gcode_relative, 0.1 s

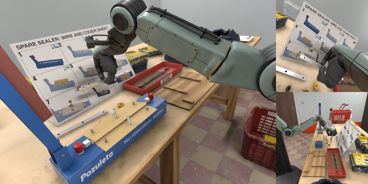R 242 685 112, 1 15 -99, 66 74 12, 3, tips 22 39 128, 24 69 131, 8 55 76, -13 52 67. Base. Camera -239 406 352, 83 28 -48, 27 -96 -9

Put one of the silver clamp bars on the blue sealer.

G91 G1 X-17.1 Y-14.3 Z2.2 A-0.2 B0.1 C1.5 S0.0
